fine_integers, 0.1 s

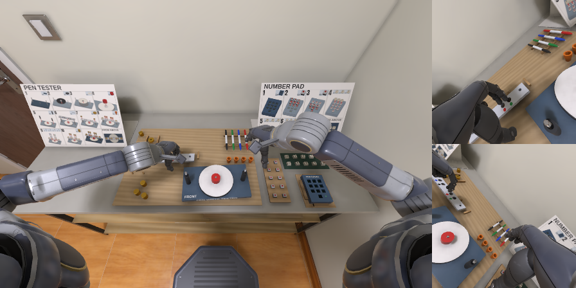R 439 -138 212, 0 0 -100, 94 34 0, 96, tips 15 -12 123, 21 106 124, 4 106 125, -13 107 122, -28 104 102. L 468 173 103, 2 -2 -100, -99 12 -2, 54, tips 15 -12 124, 24 -81 126, 6 -82 126, -10 -40 66, -22 -39 59. Base. Head 0 52. Camera 109 0 674, 62 0 -79, 0 -100 0
43911,-13812,21185,-18011,-25731,43,9600,1499,-1204,12306,2072,10584,12415,396,10634,12532,-1254,10670,12162,-2815,10437,10222,46833,17282,10327,20862,-23474,470,5397,1518,-1249,12441,2362,-8117,12572,586,-8175,12553,-970,-4006,6589,-2150,-3928,5937,0,0,0,1,9023

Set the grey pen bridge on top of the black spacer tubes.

43930,-13844,21170,-18013,-25731,31,9600,1492,-1200,12307,2112,10562,12425,393,10631,12533,-1256,10666,12164,-2816,10434,10224,49867,20360,8663,21733,-22599,949,5441,1486,-1256,12502,2443,-8052,12560,582,-8180,12549,-975,-3998,6555,-2133,-3930,5942,16,-5,-1,10,9027
